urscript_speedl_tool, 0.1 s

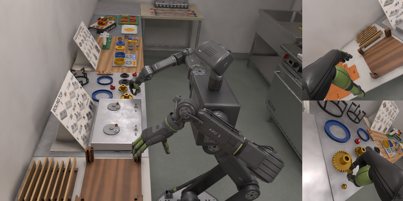R -60 996 1595, 2 100 0, -72 1 69, 2, tips 15 34 124, 17 60 126, 6 44 63, -10 42 56, -21 41 51. L 39 706 741, 0 100 0, 100 0 5, 96, tips 15 12 123, 21 -106 124, 4 -106 125, -13 -107 122, -28 -104 102. Base. Camera 1060, 3 55 83, 100 -5 0

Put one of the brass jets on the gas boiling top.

speedl(in_tool([0.133, -0.010, -0.073, -0.09, 0.00, -0.75]), a=5) # right
rq_move(255) # right
set_thumb([0.000, 0.000, 0.000]) # right
set_index([0.000, 0.000, 0.000]) # right
set_middle([0.000, 0.010, -0.006]) # right
set_ring([0.004, 0.017, -0.006]) # right
set_little([0.000, 0.000, 0.000]) # right
speedl(in_tool([0.000, 0.000, 0.000, 0.00, 0.00, 0.00]), a=5) # left
rq_move(0) # left
set_thumb([0.000, 0.000, 0.000]) # left
set_index([0.000, 0.000, 0.000]) # left
set_middle([0.000, 0.000, 0.000]) # left
set_ring([0.000, 0.000, 0.000]) # left
set_little([0.000, 0.000, 0.000]) # left
set_base([0.000, 0.000, 0.00])
